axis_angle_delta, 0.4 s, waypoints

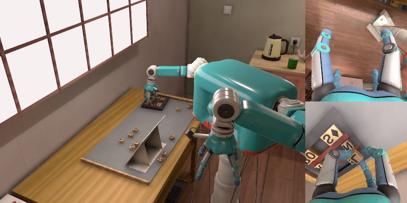R 40 -737 69, 15 1 -99, 71 -70 10, 23, tips 0 -19 123, 23 0 123, 0 17 123, -98 0 106. L 464 319 462, 0 0 -100, 0 -100 0, 126, tips 0 73 123, 73 0 123, 0 -73 123, -73 0 123. Base. Camera 957 747 1043, -47 -73 -49, -84 54 -2

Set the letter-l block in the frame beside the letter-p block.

right position: -5.1 -6.0 0.0; rotation: -0.07 -0.18 -0.98 8.2; gripper: 0.8; thumb: 0.0 0.5 -0.2; index: 0.0 0.0 0.0; middle: 0.0 -0.8 -0.3; ring: 0.0 0.0 0.0
left position: 0.0 0.0 0.0
